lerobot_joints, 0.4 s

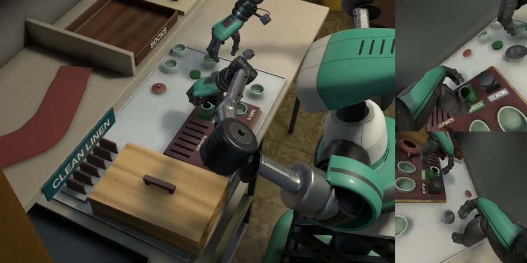R joints -6 110 33 107 123 -57 -24, 539 -283 909, -1 0 -100, 68 73 0, 48, tips 15 15 124, 24 79 125, 6 79 125, -10 40 66, -21 39 59. L joints 141 16 -106 108 78 -72 91, 522 -66 885, 3 -1 -100, -100 7 -3, 53, tips 15 -13 124, 24 -81 126, 6 -81 125, -10 -42 59, -22 -41 53. Torso joints 102. Base. Camera 202 840 1866, 24 -61 -76, -93 -36 0
{"right_j1.pos": -5.8, "right_j2.pos": 109.6, "right_j3.pos": 32.8, "right_j4.pos": 107.0, "right_j5.pos": 123.3, "right_j6.pos": -56.6, "right_j7.pos": -24.3, "right_grip.pos": 50, "right_thumb_x.pos": 15.0, "right_thumb_y.pos": 15.5, "right_thumb_z.pos": 124.3, "right_index_x.pos": 23.8, "right_index_y.pos": 78.7, "right_index_z.pos": 125.1, "right_middle_x.pos": 6.2, "right_middle_y.pos": 78.6, "right_middle_z.pos": 125.1, "right_ring_x.pos": -9.6, "right_ring_y.pos": 40.2, "right_ring_z.pos": 66.0, "right_little_x.pos": -21.0, "right_little_y.pos": 39.0, "right_little_z.pos": 59.4, "left_j1.pos": 141.5, "left_j2.pos": 16.0, "left_j3.pos": -106.4, "left_j4.pos": 107.8, "left_j5.pos": 78.2, "left_j6.pos": -72.0, "left_j7.pos": 91.2, "left_grip.pos": 56, "left_thumb_x.pos": 14.9, "left_thumb_y.pos": -12.8, "left_thumb_z.pos": 124.3, "left_index_x.pos": 23.8, "left_index_y.pos": -81.4, "left_index_z.pos": 125.7, "left_middle_x.pos": 6.4, "left_middle_y.pos": -81.1, "left_middle_z.pos": 125.3, "left_ring_x.pos": -10.0, "left_ring_y.pos": -41.5, "left_ring_z.pos": 58.5, "left_little_x.pos": -22.2, "left_little_y.pos": -40.6, "left_little_z.pos": 52.8, "t1.pos": 102.5, "forward.pos": 0.0, "left.pos": 0.0, "turn_left.pos": 0.0}

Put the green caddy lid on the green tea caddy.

{"right_j1.pos": -22.9, "right_j2.pos": 125.5, "right_j3.pos": 37.3, "right_j4.pos": 94.3, "right_j5.pos": 129.3, "right_j6.pos": -43.4, "right_j7.pos": -23.9, "right_grip.pos": 51, "right_thumb_x.pos": 14.9, "right_thumb_y.pos": 14.9, "right_thumb_z.pos": 124.4, "right_index_x.pos": 23.8, "right_index_y.pos": 79.3, "right_index_z.pos": 125.1, "right_middle_x.pos": 6.2, "right_middle_y.pos": 78.7, "right_middle_z.pos": 125.1, "right_ring_x.pos": -9.7, "right_ring_y.pos": 40.9, "right_ring_z.pos": 65.7, "right_little_x.pos": -21.4, "right_little_y.pos": 39.0, "right_little_z.pos": 59.5, "left_j1.pos": 144.4, "left_j2.pos": 36.2, "left_j3.pos": -105.3, "left_j4.pos": 119.0, "left_j5.pos": 81.9, "left_j6.pos": -65.7, "left_j7.pos": 70.4, "left_grip.pos": 64, "left_thumb_x.pos": 15.0, "left_thumb_y.pos": -8.3, "left_thumb_z.pos": 124.3, "left_index_x.pos": 23.8, "left_index_y.pos": -85.5, "left_index_z.pos": 125.6, "left_middle_x.pos": 6.4, "left_middle_y.pos": -85.0, "left_middle_z.pos": 125.2, "left_ring_x.pos": -10.0, "left_ring_y.pos": -41.0, "left_ring_z.pos": 64.2, "left_little_x.pos": -21.5, "left_little_y.pos": -39.6, "left_little_z.pos": 57.9, "t1.pos": 102.5, "forward.pos": 0.1, "left.pos": 0.0, "turn_left.pos": 0.0}
